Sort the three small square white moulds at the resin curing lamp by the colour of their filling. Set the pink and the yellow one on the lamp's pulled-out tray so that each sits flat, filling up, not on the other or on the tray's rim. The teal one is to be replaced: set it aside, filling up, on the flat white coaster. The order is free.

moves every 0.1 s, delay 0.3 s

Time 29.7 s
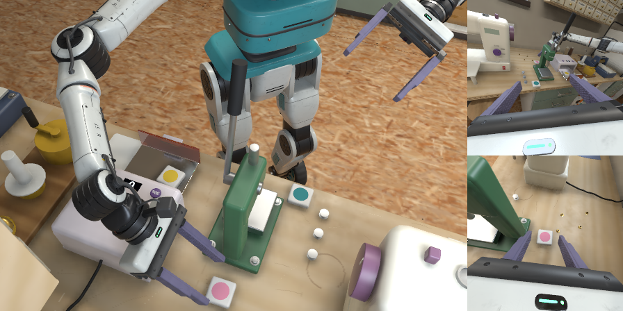C553 R489685315561577479466500406072e428626401 L569643405430534437428463559128e637668503

hold
R506507498
R512514495500499500500
R513518495
R510519496500499500500
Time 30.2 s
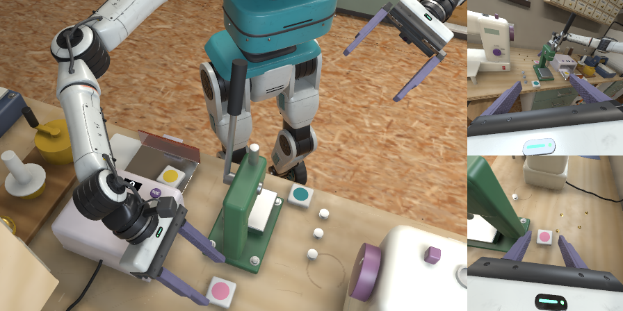C553 R489685315560577478466500406072e428625401 L569643405430534437428463559128e637668503

R507516498
R505512498
R502507499
R501502500
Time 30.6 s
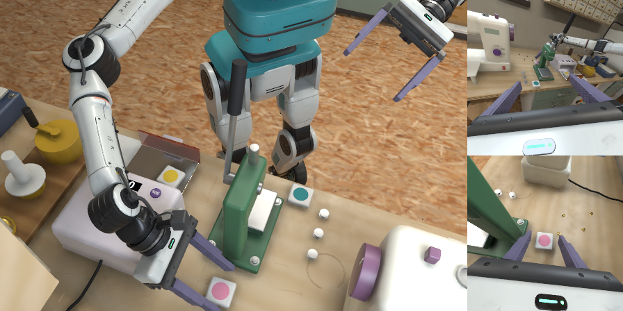C553 R494692313561577479468500405072e434629398 L569643405430534437428463559128e637668503

R500500500
hold
hold
hold
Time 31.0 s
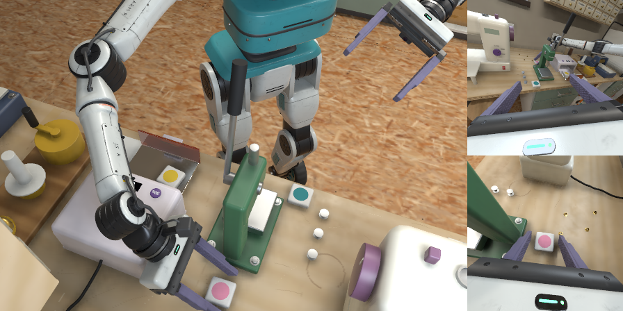C553 R495696312561577479468500405072e435631398 L569643405430534437428463559128e637668503

R500500500500500500464
hold
hold
hold
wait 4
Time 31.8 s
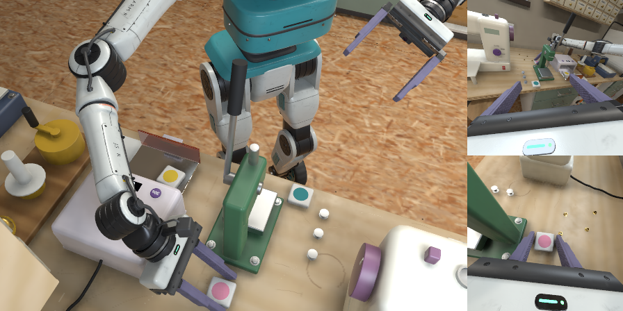C553 R495696312561577479468500405049e435631398 L569643405430534437428463559128e637668503

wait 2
R498487501
R495474503
R486465509500501500500
R478464516500502500500
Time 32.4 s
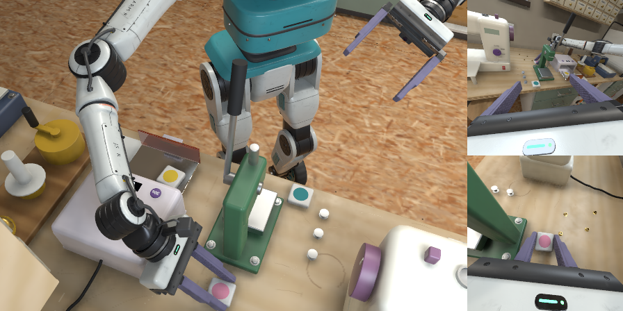C553 R495695312561577479468500405045e435631398 L569643405430534437428463559128e637668503

R472465522500503499500
R472469528501502499500
R476473535501501500500
R481475540
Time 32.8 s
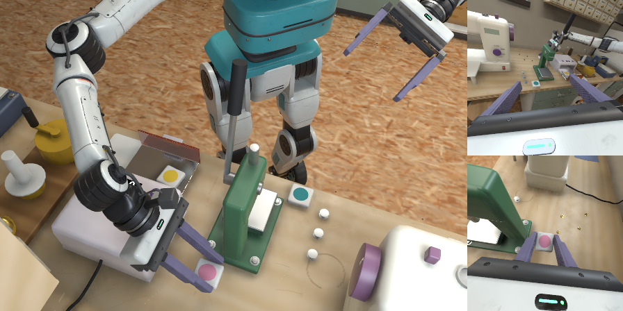C553 R488680317560577477465499406045e426624403 L569643405430534437428463559128e637668503

R484479543
R484484546501500499500
R483490547
R483495548e483476543
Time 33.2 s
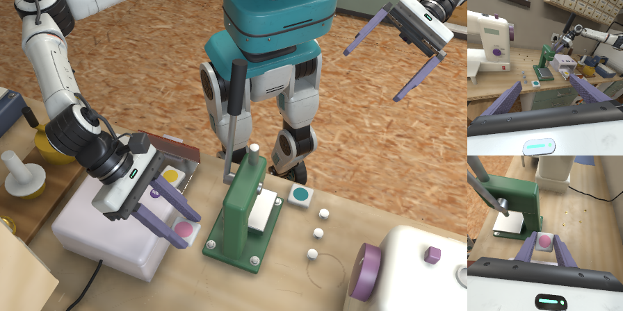C553 R478668333559577475462499407045e411615417 L569643405430534437428463559128e637668503

R483500548e487477545
R483505548
R482511548
R481514545
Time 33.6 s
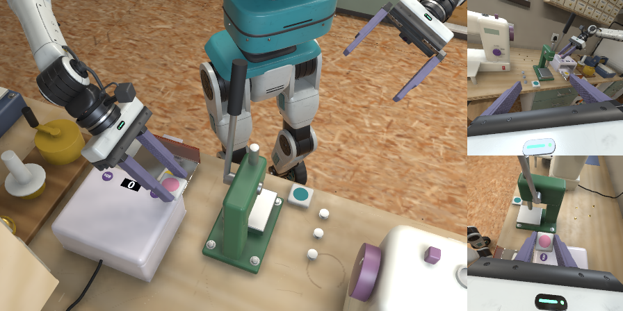C553 R471664354559577475462499408045e402603437 L569643405430534437429463559128e637668503

R478518538
R475522530
R473528518
R473533509
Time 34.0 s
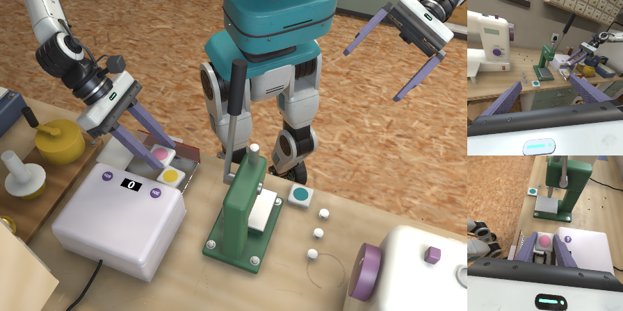C553 R463669375560576475462499407045e400593456 L569643405430534437428463559128e637668503

R480532503
R488526501
R494515500
R498505500500500501500
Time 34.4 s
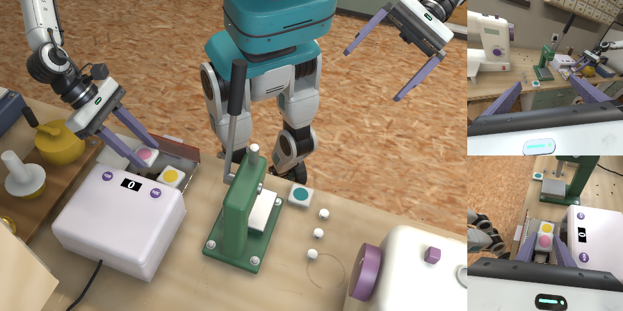C553 R452682382560576476463500407045e400594464 L569643405430534437428463559128e637668503

hold
hold
R500505500
R499511499
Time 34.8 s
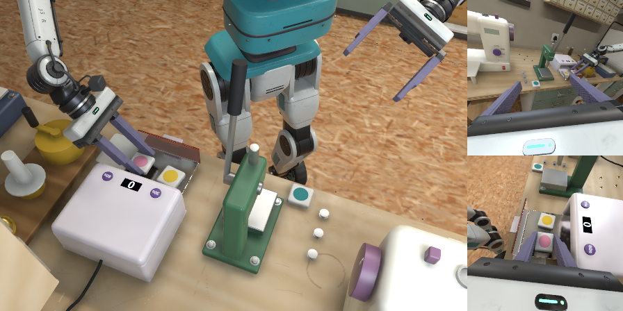C553 R450688382560577476463500407045e399596461 L569643405430534437428463559128e637668503

R499511499
R500508500500500500518
hold
hold
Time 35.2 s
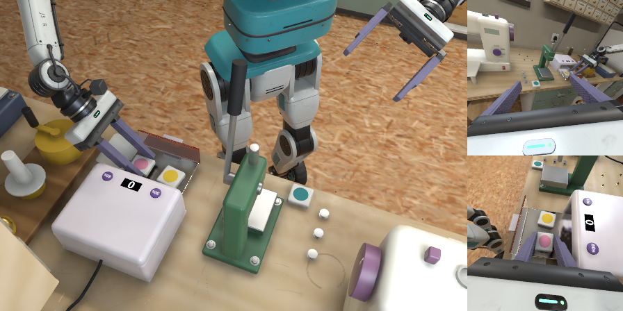C553 R450691382560577476463500407045e399597460 L569643405430534437428463559128e637668503

hold
hold
hold
hold
hold
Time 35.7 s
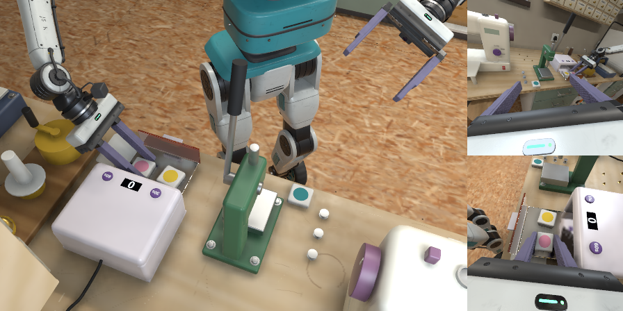C553 R450692382560577476463500407045e399597459 L569643405430534437428463559128e637668503

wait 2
R499487500e500499508
R499473501
R505463502500501501500
R513460501501503501505
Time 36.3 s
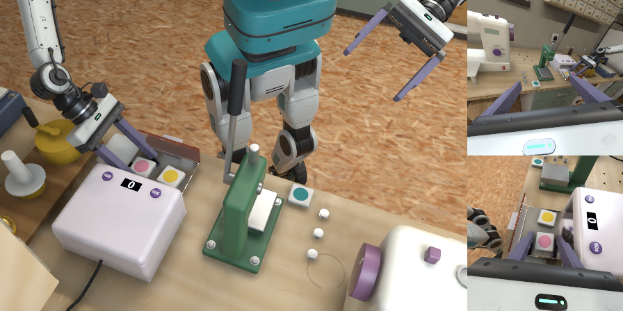C553 R450691382560577476463500407063e399597459 L569643405430534437428463559128e637668503

R524464499501505501500
R535472497500506501500
R543483495500505500500
R548493494500503499505
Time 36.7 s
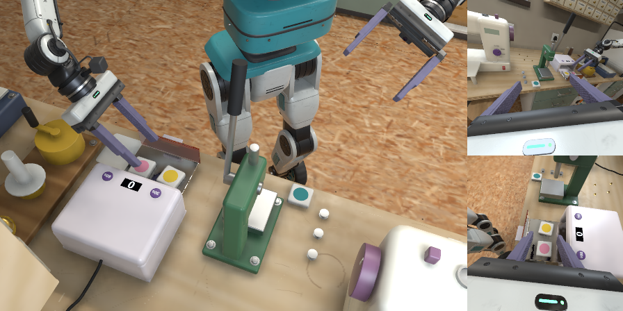C553 R453675382557578474459500409063e400592466 L569643405430534437428463559128e637668503

R550502493500502499500
R551507494500501499506e503503459
R552508494500498499500
R551508494499497498500
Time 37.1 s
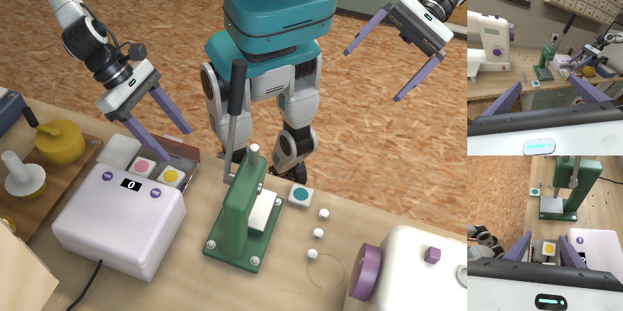C553 R473669380555578471454500411073e402585461 L569643405430534437428463559128e637668503

R551509498499498498500
R551509504
R551509507499501499500
R550509507499502498500
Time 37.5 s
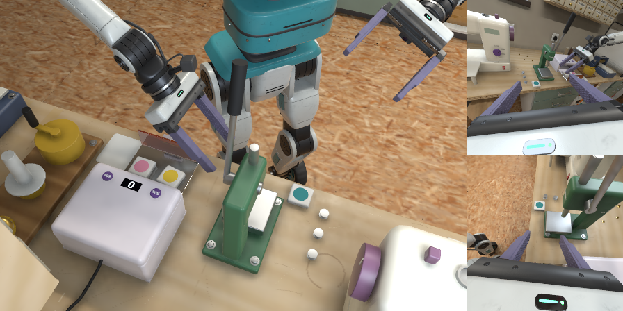C553 R496673377557578473456500410079e403590441 L569643405430534437428463559128e637668503

R549509504499503498500
R547509499499503499500e534561466
R540511490499503499500
R531512482500503499500
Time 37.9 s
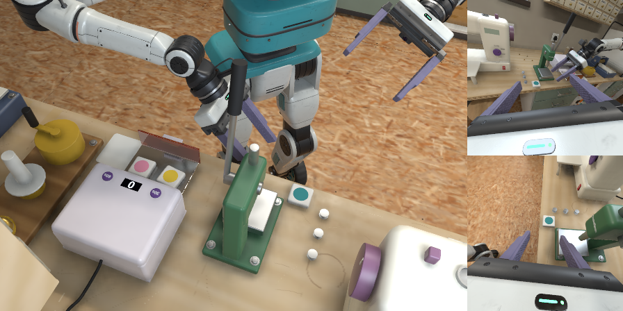C553 R519677380558576471455500410079e407613424 L569643405430534437428463559128e637668503

R521514478500502500500
R513514479
R506509487
R501504495
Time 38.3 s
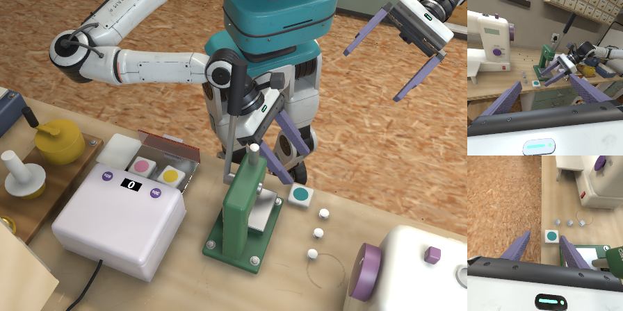C553 R535682374558575469452501413079e421636412 L569643405430534437428463559128e637668503

hold
R500500501500501500500
hold
hold
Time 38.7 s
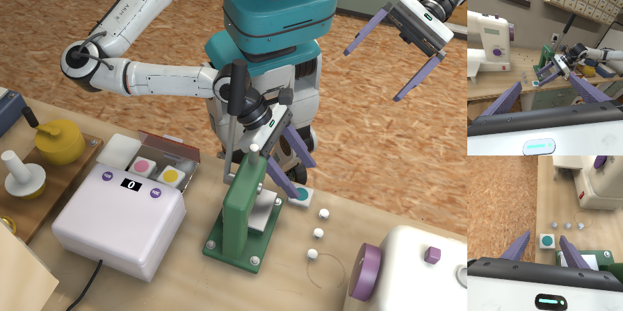C553 R537685369557576468451500413079e426640409 L569643405430534437428463559128e637668503

R502506493
R504513487
R506517489
R507517493
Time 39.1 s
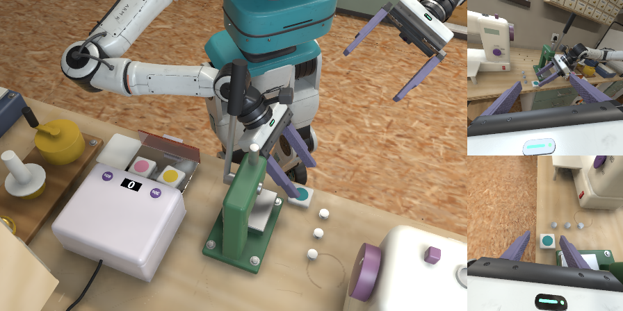C553 R537686369557575468451500413079e426640409 L569643405430534437428463559128e637668503

R506515496
R505512497
R502507498
R501503500
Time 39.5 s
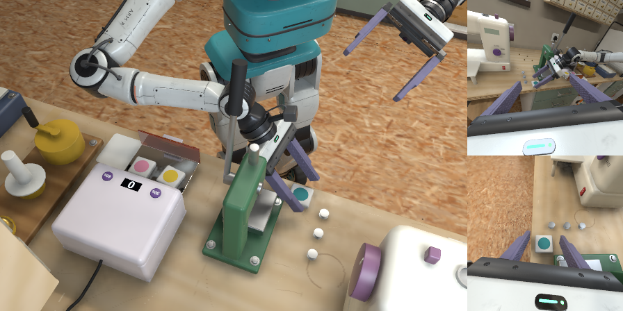C553 R540693364557576468451500413079e429644409 L569643405430534437428463559128e637668503

hold
hold
hold
R500500500500500500460
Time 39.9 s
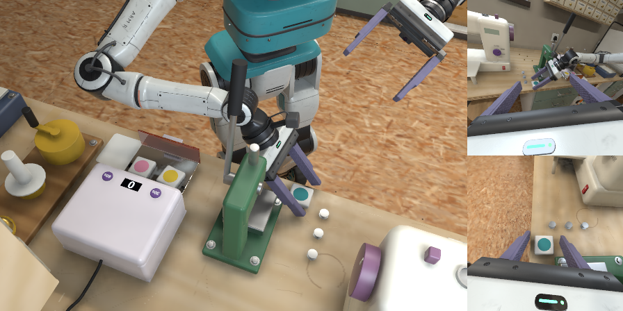C553 R541696364557576468451500413079e431646409 L569643405430534437428463559128e637668503

R500500500500500500460
R500500500500500500460
R500500500500500500466
hold
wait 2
